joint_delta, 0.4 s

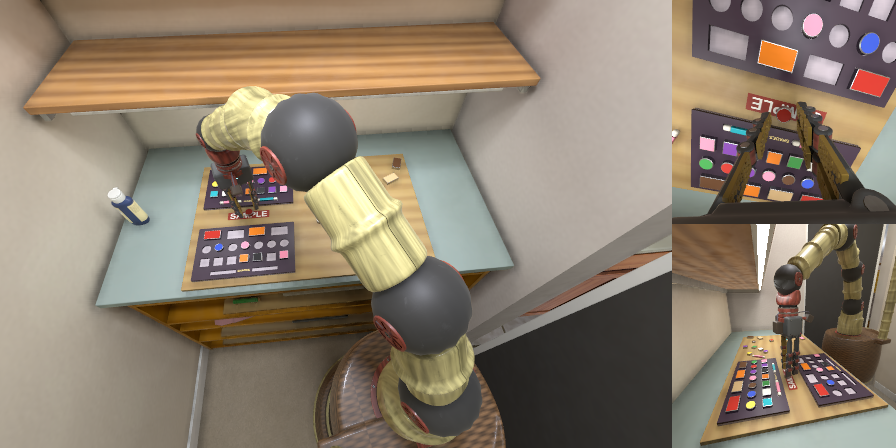R joints -25 27 23 76 0 54 18, 631 285 53, 1 0 -100, -12 99 0, 36. Torso joints 148. Camera 46 175 776, 52 -15 -84, -28 -96 0

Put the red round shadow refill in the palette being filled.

R499508502497500493500500
